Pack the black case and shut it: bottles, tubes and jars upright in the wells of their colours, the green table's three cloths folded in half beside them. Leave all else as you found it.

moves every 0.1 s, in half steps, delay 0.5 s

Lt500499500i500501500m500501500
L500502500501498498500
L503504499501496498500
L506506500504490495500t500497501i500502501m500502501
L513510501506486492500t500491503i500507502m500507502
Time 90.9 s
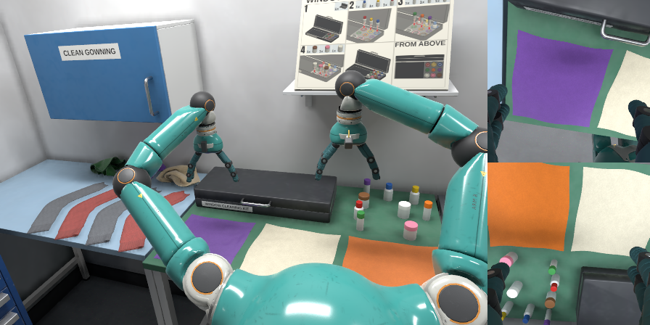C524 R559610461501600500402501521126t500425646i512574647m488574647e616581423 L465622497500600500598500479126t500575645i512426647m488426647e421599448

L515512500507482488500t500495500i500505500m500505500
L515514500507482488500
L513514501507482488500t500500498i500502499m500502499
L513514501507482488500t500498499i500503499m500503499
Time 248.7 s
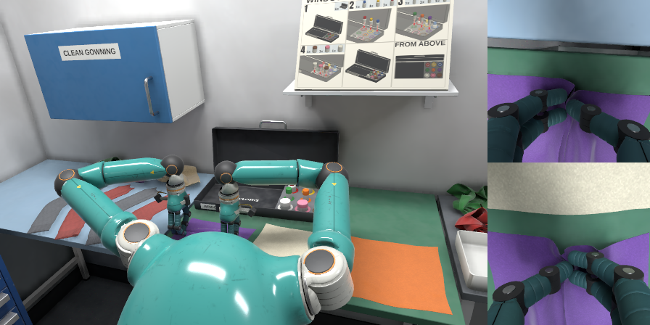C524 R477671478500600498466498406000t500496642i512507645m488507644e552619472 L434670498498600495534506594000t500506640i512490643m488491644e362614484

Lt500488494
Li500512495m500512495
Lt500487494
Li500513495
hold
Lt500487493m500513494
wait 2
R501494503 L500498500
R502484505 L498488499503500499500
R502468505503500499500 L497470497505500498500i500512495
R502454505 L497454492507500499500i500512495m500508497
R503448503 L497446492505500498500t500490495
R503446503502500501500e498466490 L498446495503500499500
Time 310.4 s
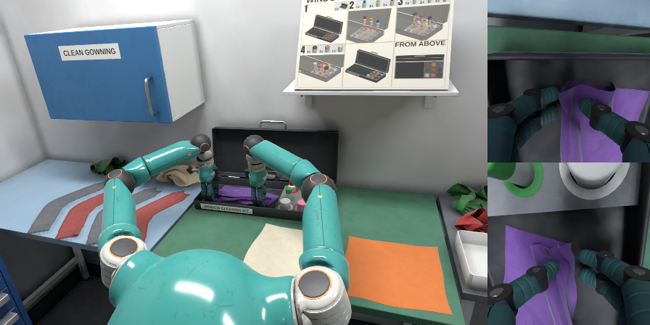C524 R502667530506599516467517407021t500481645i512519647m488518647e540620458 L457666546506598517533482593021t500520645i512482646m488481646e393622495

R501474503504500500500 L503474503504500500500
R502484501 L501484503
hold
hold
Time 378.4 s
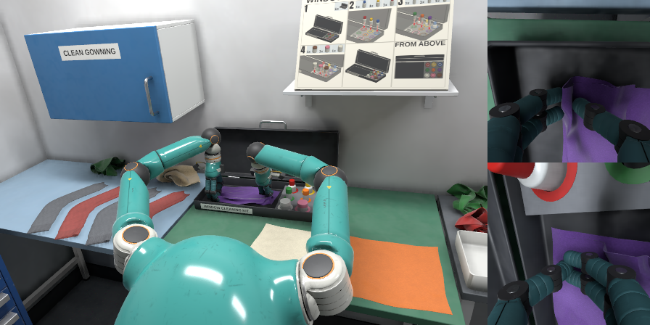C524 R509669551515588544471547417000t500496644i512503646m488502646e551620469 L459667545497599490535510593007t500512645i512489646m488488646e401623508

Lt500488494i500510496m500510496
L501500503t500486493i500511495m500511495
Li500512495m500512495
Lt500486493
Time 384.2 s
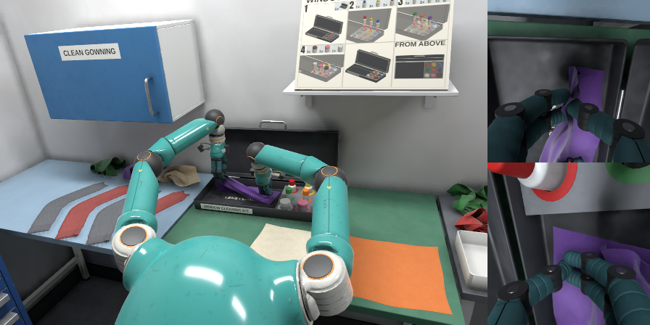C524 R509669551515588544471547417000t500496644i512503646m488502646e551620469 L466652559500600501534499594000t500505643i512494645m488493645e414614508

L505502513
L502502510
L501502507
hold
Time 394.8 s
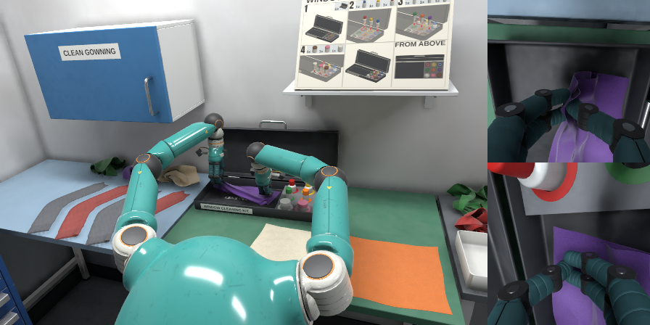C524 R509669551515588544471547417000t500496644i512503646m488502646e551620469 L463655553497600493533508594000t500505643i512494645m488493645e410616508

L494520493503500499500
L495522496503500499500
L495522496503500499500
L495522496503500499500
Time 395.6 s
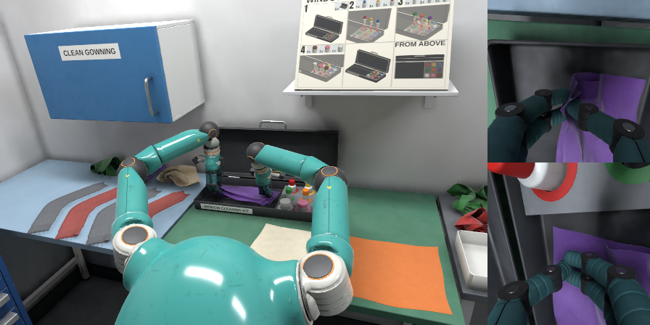C524 R509669551515588544471547417000t500496644i512503646m488502646e551620469 L460662548500600500533500594000t500505643i512494645m488493645e400619507

L500506500502500501500
hold
L501502498500500500500
hold
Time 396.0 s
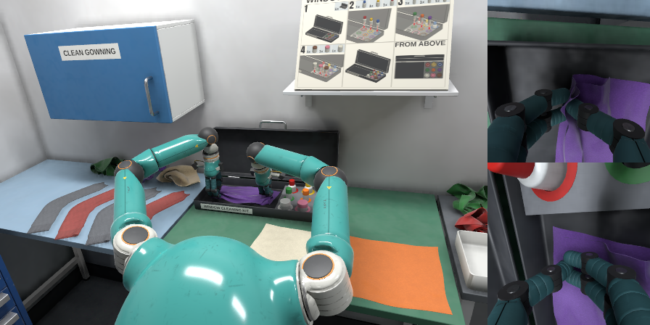C524 R509669551515588544471547417000t500496644i512503646m488502646e551620469 L460666547501600503534497594000t500505643i512494645m488493645e397620506

L500500500
hold
hold
hold
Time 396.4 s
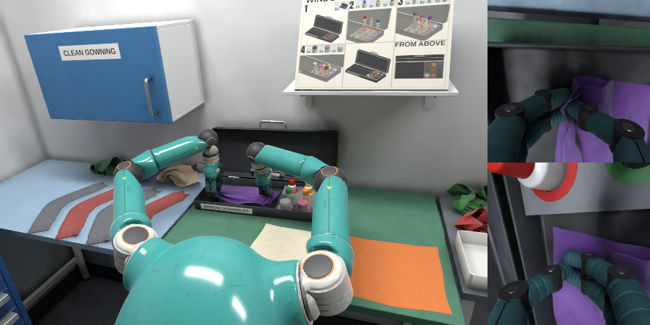C524 R509669551515588544471547417000t500496644i512503646m488502646e551620469 L460667547501600503533497594000t500505643i512494645m488493645e396621506

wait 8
L500502504
L503502508
L504502510
L503502512
L503502512
L504500510
L503500508
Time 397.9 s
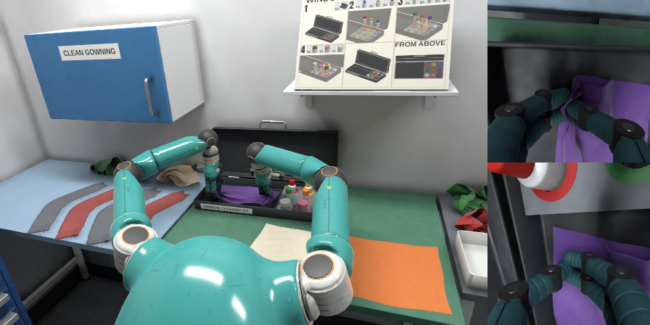C524 R509669551515588544471547417000t500496644i512503646m488502646e551620469 L460667548501600503533497594000t500505643i512494645m488493645e397621506

L502500505
hold
L499500502
hold
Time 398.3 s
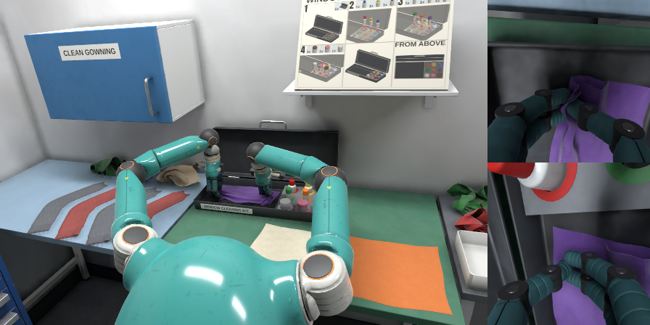C524 R509669551515588544471547417000t500496644i512503646m488502646e551620469 L461667550501600503533497594000t500505643i512494645m488493645e399621507

hold
hold
hold
hold
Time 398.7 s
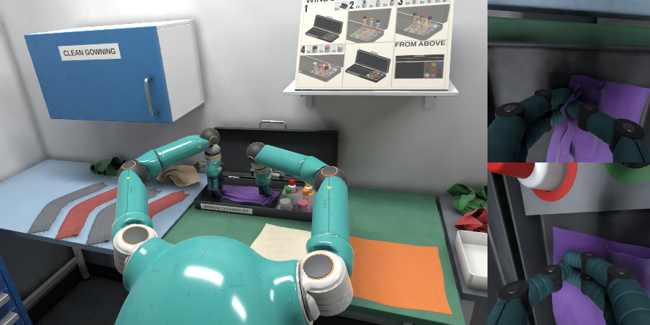C524 R509669551515588544471547417000t500496644i512503646m488502646e551620469 L461667551501600503533497594000t500505643i512494645m488493645e400621507

hold
L501500498
L499500497t500489494i500510496m500510496
L498500495t500499499i500502499m500502499
L498500495t500508502i500494501m500495501
L499496497t500512503i500490502m500491502
L499492497
L499486497t500508501i500492501m500492501
L501480498i500496500
L500476500t500504500i500496500m500496500
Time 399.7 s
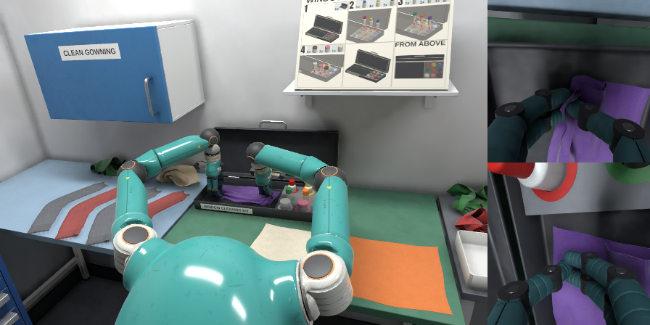C524 R509669551515588544471547417000t500496644i512503646m488502646e551620469 L461667551501600503533497594000t500506643i512494645m488493645e399621507

L501474503t500503500i500496500m500496500
L503476508t500504500i500496500m500496500
L506482516i500496500m500496500
L510490524497500501500t500503500
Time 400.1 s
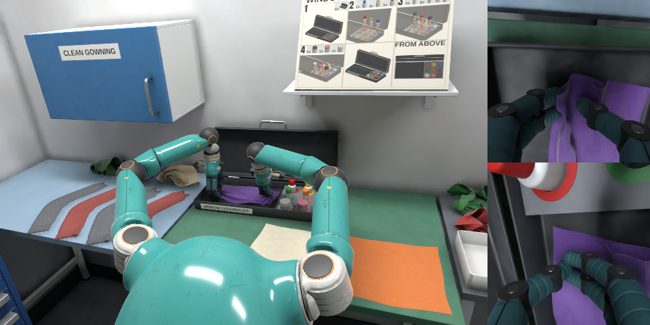C524 R509669551515588544471547417000t500496644i512503646m488502646e551620469 L460665550501600503533497594016t500517646i512484647m488484647e399620507

L510496528494500504500i500498500m500498500
L510502528492500503500
L508506523492500503500t500501500i500499500
L503504512
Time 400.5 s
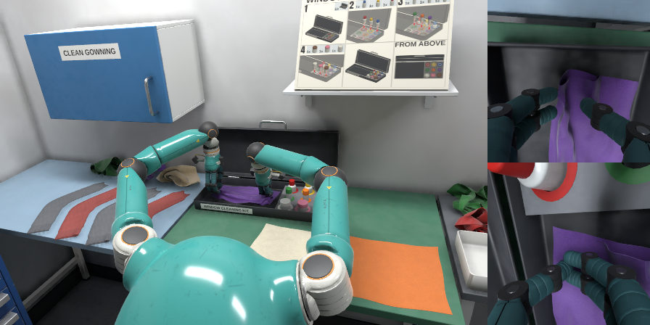C524 R509669551515588544471547417000t500496644i512503646m488502646e551620469 L461660551501600503534497594025t500522645i512480647m488479647e400618507

hold
hold
hold
hold
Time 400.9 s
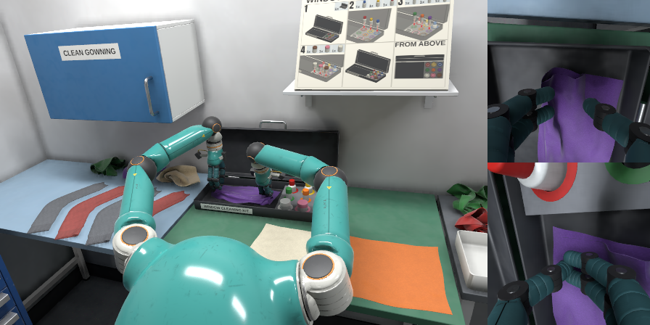C524 R509669551515588544471547417000t500496644i512503646m488502646e551620469 L463658556500600499534501594030t500524645i512477647m488477647e409618508

hold
hold
hold
hold
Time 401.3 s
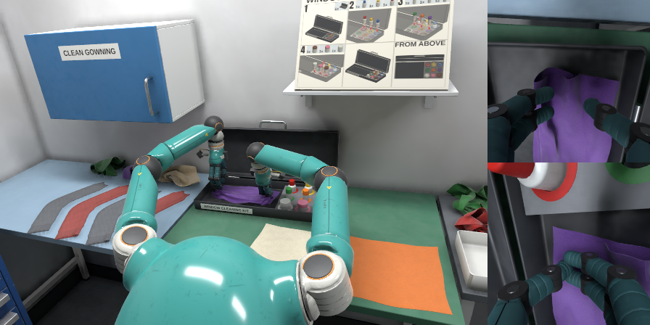C524 R509669551515588544471547417000t500496644i512503646m488502646e551620469 L463659558499600497533503594031t500525646i512476647m488476647e412618509

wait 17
L497506501497500501500i500499500m500499500
L497512503496500500500
L497520503
L496522500
L496520500
L497518501
L498518499
L500516500e494498498
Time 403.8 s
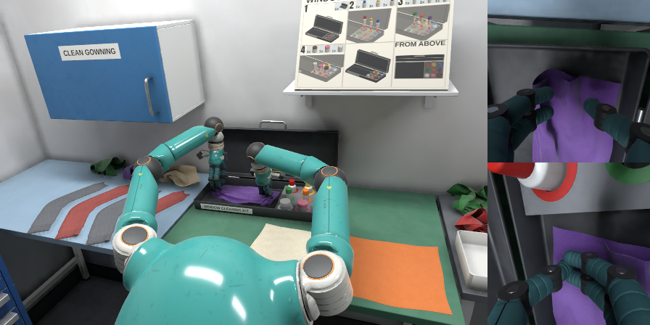C524 R509669551515588544471547417000t500496644i512503646m488502646e551620469 L463661558499600495533505594032t500525646i512476647m488476647e412619509

L499510502e500494500
L500504500
hold
hold
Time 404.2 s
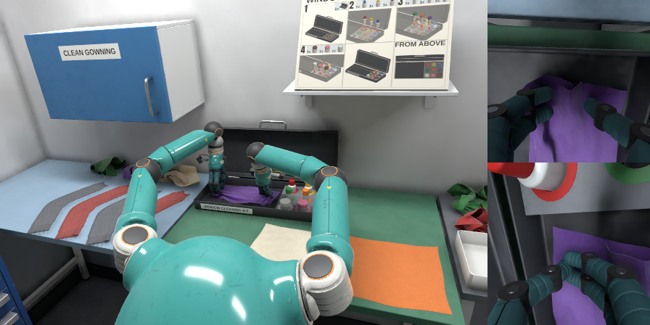C524 R509669551515588544471547417000t500496644i512503646m488502646e551620469 L462665558499600495534505594032t500525646i512475647m488476647e411621509

Lt500499500i500501500m500502500
Lt500496499i500504499m500504499
Lt500497500i500504500
Lt500496499i500503499m500504499
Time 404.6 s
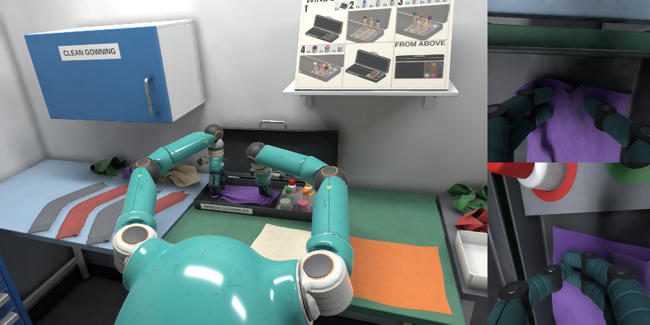C524 R509670551515588544471547417000t500496644i512503646m488502646e551620469 L462667558499600495533505594032t500525646i512475647m488476647e410621509

Lt500491497i500507498m500507498
Lt500498500i500502500m500501500
Lt500496499i500504499m500503499
Lt500502501i500499501m500499501
Lt500496499i500503499m500504499
Lt500491497i500507498m500507498
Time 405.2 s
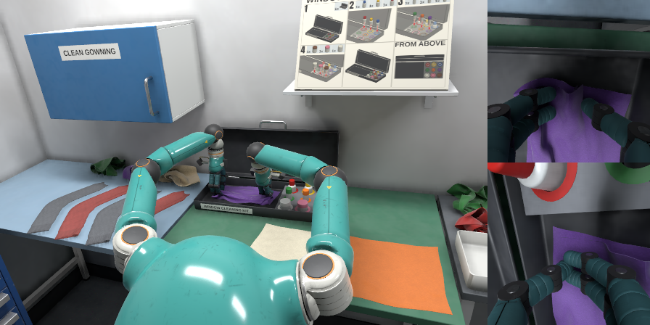C524 R509669551515588544471547417000t500496644i512503646m488502646e551620469 L462667558499600495533505594025t500522645i512479646m488479646e410621509

Lt500489496i500509497m500509497
Lt500489496i500509497m500509497
Lt500491497i500508498m500508498
hold
Lt500494498i500505499m500506499
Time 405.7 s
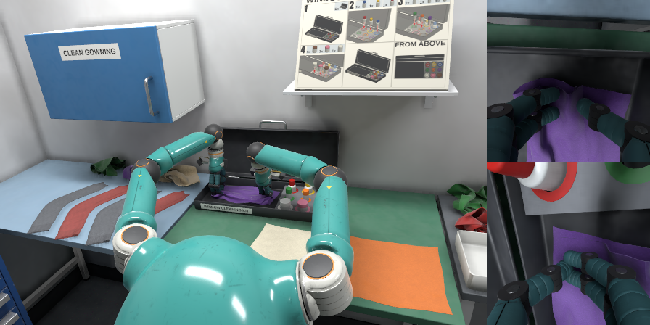C524 R509669551515588544471547417000t500496644i512503646m488502646e551620469 L462667558499600495533505594015t500516644i512483645m488484645e410621509

Lt500494498i500505499
Lt500492497i500507498m500508498
Lt500490496i500508497m500509497
Lt500489495i500509496m500510496
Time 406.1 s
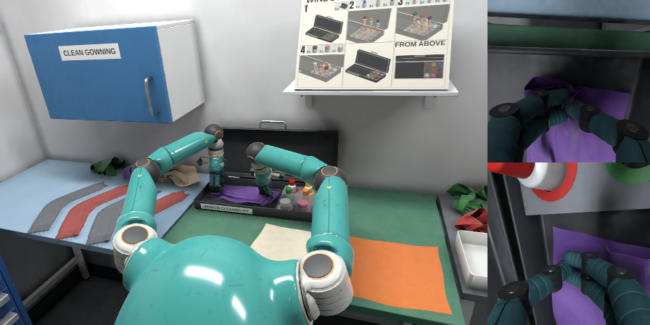C524 R509669551515588544471547417000t500496644i512503646m488502646e551620469 L462667558499600495533505594000t500505641i512492643m488492643e410621509

Lt500488494i500510496m500511495
hold
Li500511496
Lt500488494
hold
Lm500512495
Lt500487493
Li500511495
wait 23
L500496500
L500492500
L500490500502500501500
L500488500504500500500
L498486499505500498500
L499486497508500497500
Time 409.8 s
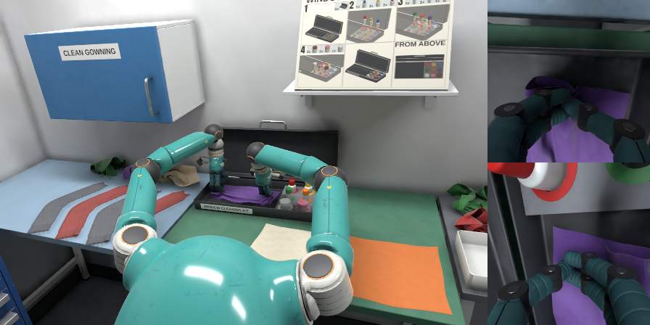C524 R509669551515588544471547417000t500496644i512503646m488502646e551620469 L462667558499600495533505594000t500505642i512493644m488493645e410621509

L501488498508500497500
L501490498508500497500
L500494500
hold
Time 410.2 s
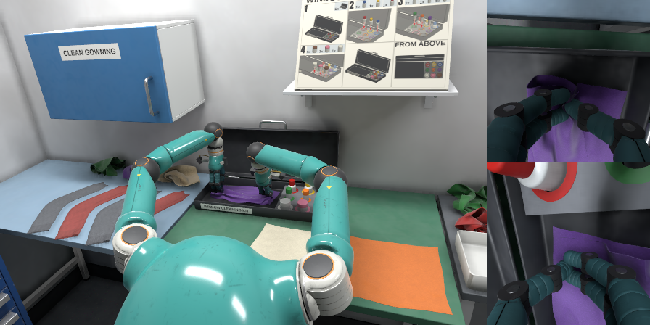C524 R509669551515588544471547417000t500496644i512503646m488502646e551620469 L462665558499600497533503594000t500505642i512493644m488494645e410620509

hold
hold
hold
hold
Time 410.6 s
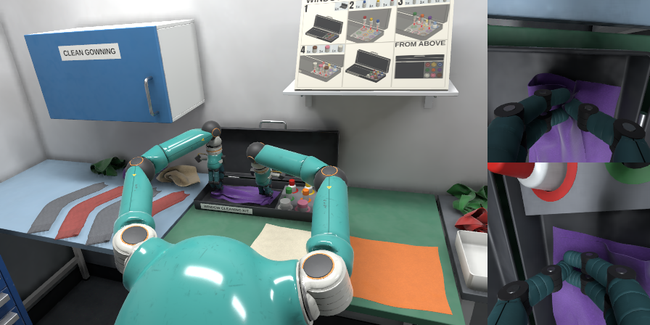C524 R509669551515588544471547417000t500496644i512503646m488502646e551620469 L462662558501600503533497594000t500505642i512493644m488494645e406619508

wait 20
L501500503503500499500
L502498505505500498500
L502498510506500496500
L503498514508500497500
L504498517510500496500
L504498517510500496500
L504500517512500497500
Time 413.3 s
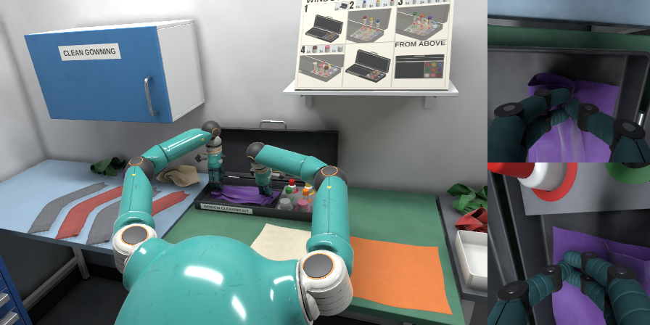C524 R509669551515588544471547417000t500496644i512503646m488502646e551620469 L462662558501600504533495594000t500505642i512493644m488494645e405619508

L506502518512500497500
L506502518510500496500
L505504515510500496500
L505506515512500497500
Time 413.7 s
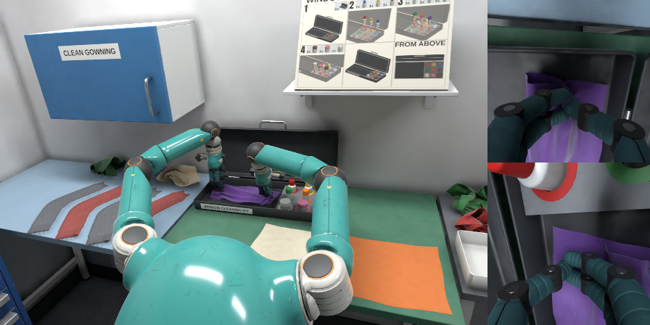C524 R509669551515588544471547417000t500496644i512503646m488502646e551620469 L463662562504599511533488594000t500505642i512493644m488493645e404619508

L505506515510500496500
L502510512509500495500
L501514509508500497500
L502514505505500498500
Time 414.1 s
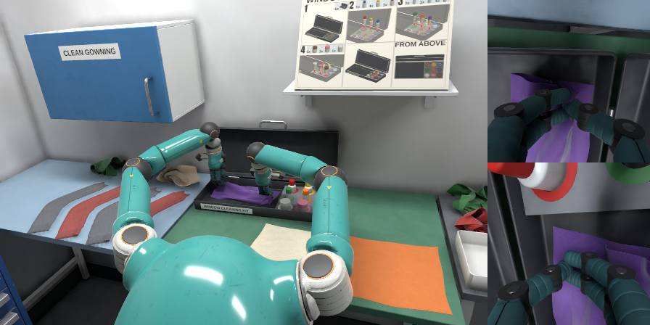C524 R509669551515588544471547417000t500496644i512503646m488502646e551620469 L464662566507598519533479592000t500505642i512493644m488493645e403619508

L501512503503500499500
L500508500
L500504500
L500502500
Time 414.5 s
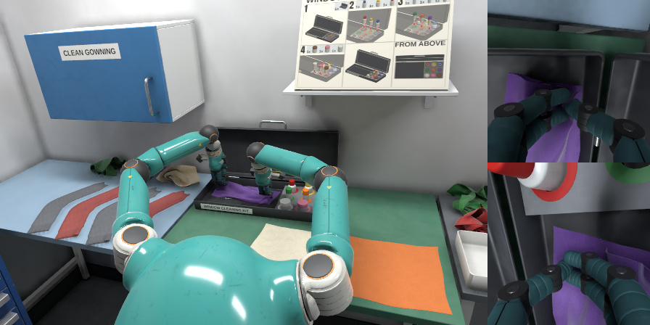C524 R509669551515588544471547417000t500496644i512503646m488502646e551620469 L465663569510596526532472591000t500505642i512493644m488493645e401620507

hold
hold
hold
hold
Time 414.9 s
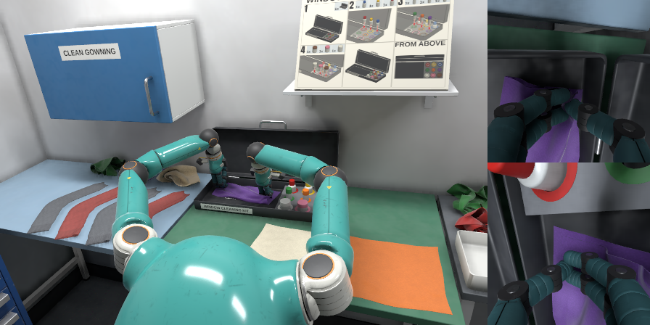C524 R509669551515588544471547417000t500496644i512503646m488502646e551620469 L465666569511595529532469590000t500505642i512493644m488493645e400622507

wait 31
L499498497
L500494496497500501500
L499486491495500502500
L501482487495500502500
L501482487495500502500
L499482487492500503500
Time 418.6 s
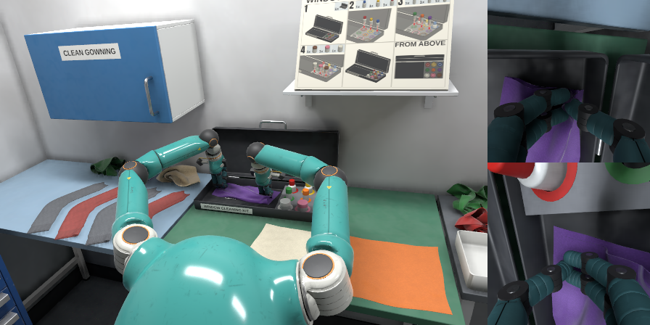C524 R509669551515588544471547417000t500496644i512503646m488502646e551620469 L465666569510595529532469590000t500505642i512493644m488493645e400622507

L501484483490500504500
L501488481490500504500
L500492480490500502500
L498494480490500502500
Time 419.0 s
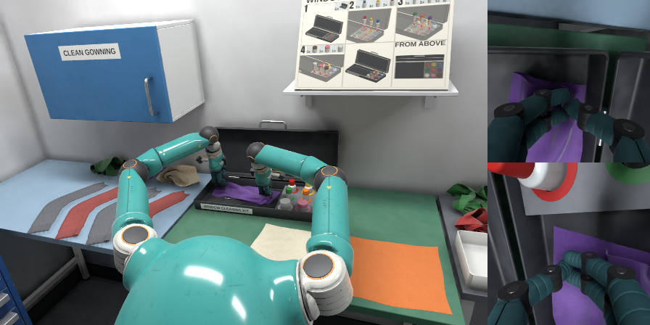C524 R509669551515588544471547417000t500496644i512503646m488502646e551620469 L465663567509596525532473591000t500505642i512493644m488493645e401620507

L500500480491500505500
L503508484491500505500
L501518487492500503500
L501524492
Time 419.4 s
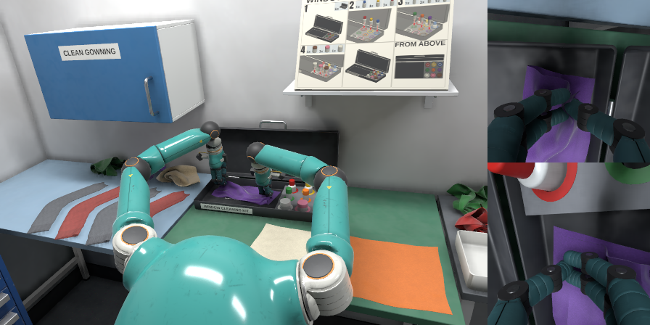C524 R509669551515588544471547417000t500496644i512503646m488502646e551620469 L465660563507598518533480592000t500505642i512493644m488493645e403619507

L502524494497500501500
L502524496
L501520498498500499500
L500516500
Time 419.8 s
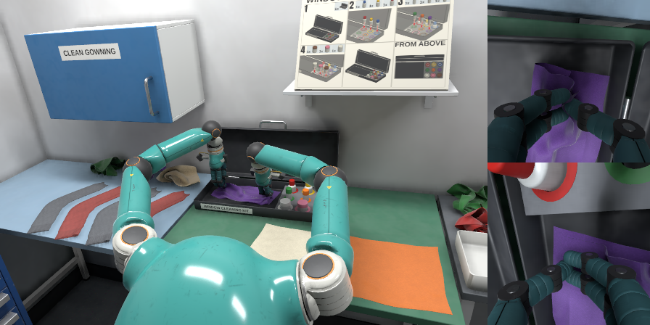C524 R509669551515588544471547417000t500496644i512503646m488502646e551620469 L465661559504599512533487594000t500505642i512493644m488493645e404618508

L500510500
L500506500
hold
hold
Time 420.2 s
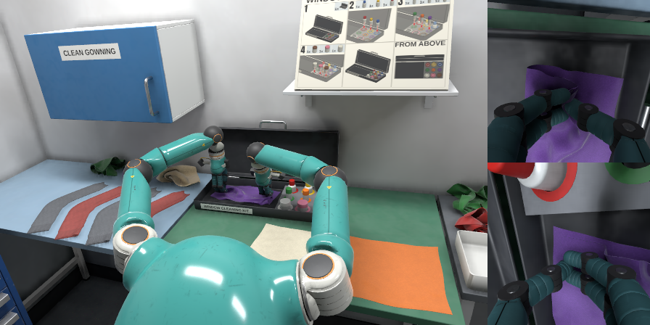C524 R509669551515588544471547417000t500496644i512503646m488502646e551620469 L465667558503599510533490594000t500505642i512493644m488493645e404621508

hold
hold
hold
hold
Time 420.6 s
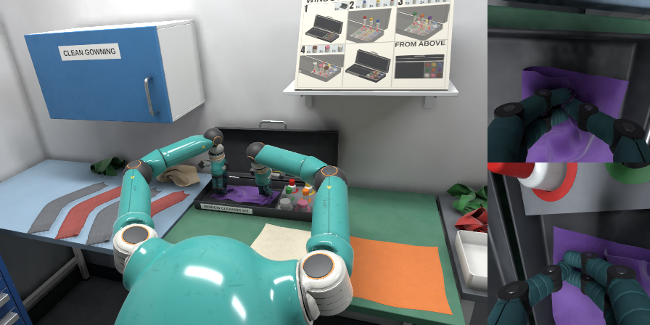C524 R509669551515588544471547417000t500496644i512503646m488502646e551620469 L465668558504599510533490594000t500505642i512493644m488493645e403622508

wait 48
L500498500
L499496502
L500490504503500499500
L500484504
L498480504504500500500
L498482506504500500500
L498486510505500498500
L496488514506500496500
L497492516508500497500
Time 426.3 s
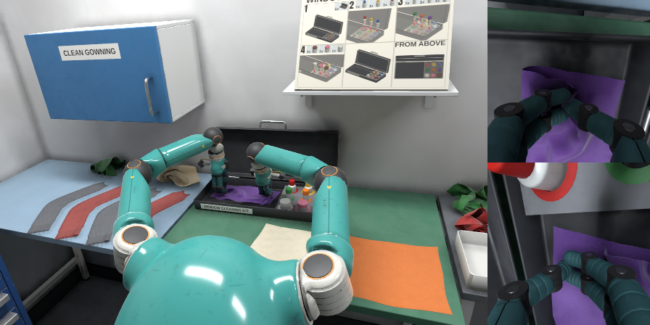C524 R509669551515588544471547417000t500496644i512503646m488502646e551620469 L465666558504599511533488594000t500505642i512493644m488493645e403621508

L497498518510500498500
L497502518510500498500
L499504517508500497500
L500506515508500497500
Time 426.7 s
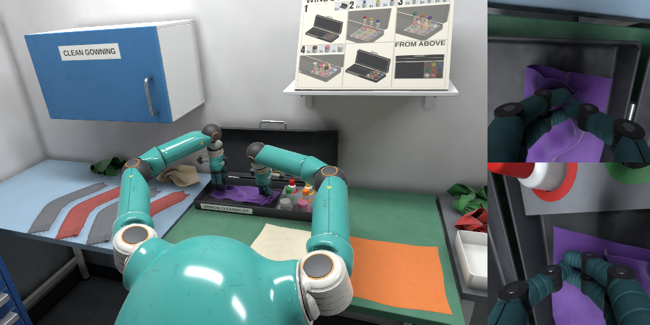C524 R509669551515588544471547417000t500496644i512503646m488502646e551620469 L465663560505599514533485593000t500505642i512493644m488493645e403620508

L500508515507500499500
L498512514505500498500
L499514513503500497500
L499514508503500499500
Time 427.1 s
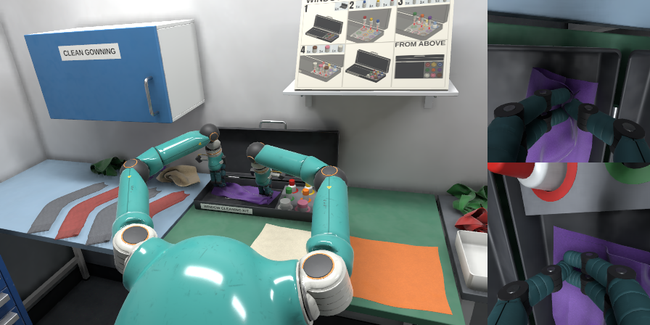C524 R509669551515588544471547417000t500496644i512503646m488502646e551620469 L464663564508597521532477592000t500505642i512493644m488493645e401620507

L500510504
L501508503
hold
L500502500
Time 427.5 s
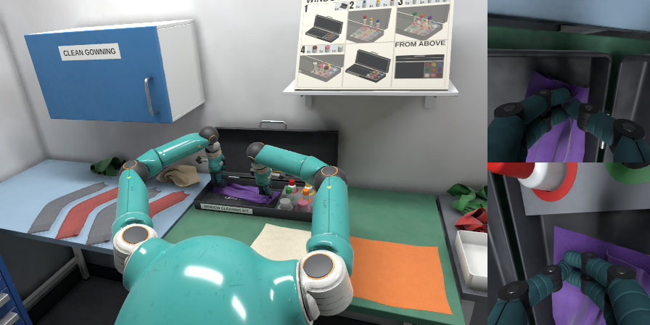C524 R509669551515588544471547417000t500496644i512503646m488502646e551620469 L464665567509596525532473591000t500505642i512493644m488493645e401621507

hold
hold
hold
hold
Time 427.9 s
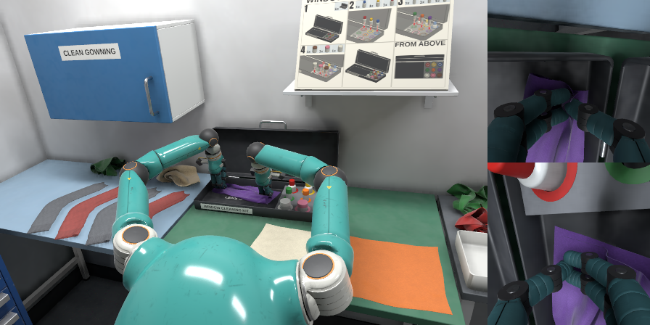C524 R509669551515588544471547417000t500496644i512503646m488502646e551620469 L464667568509596526532472591000t500505642i512493644m488493645e400622508

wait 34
L499498497
L500496496497500501500
L499490491495500502500
L501486487493500501500
L503484484492500503500
L501484483492500503500
L499488482492500503500
L500492480490500504500
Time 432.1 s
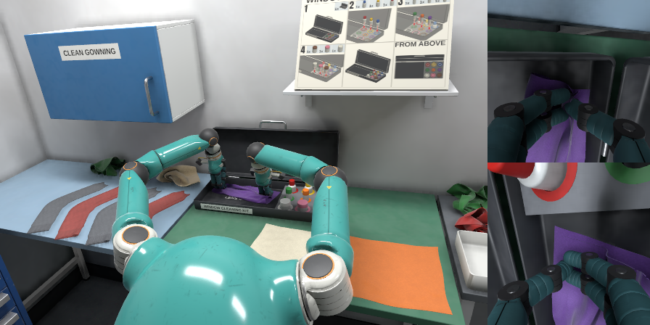C524 R509669551515588544471547417000t500496644i512503646m488502646e551620469 L464666568509597525532474591000t500505642i512493644m488493645e400622508

L500496478490500504500
L500500478490500504500
L501508481490500502500
L500516485493500501500
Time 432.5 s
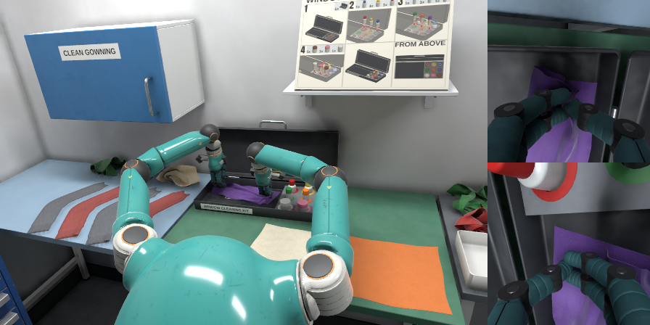C524 R509669551515588544471547417000t500496644i512503646m488502646e551620469 L464663564507598519533480592000t500505642i512493644m488493645e402620508

L500520489495500502500
L499520491
L499518493
L497514497
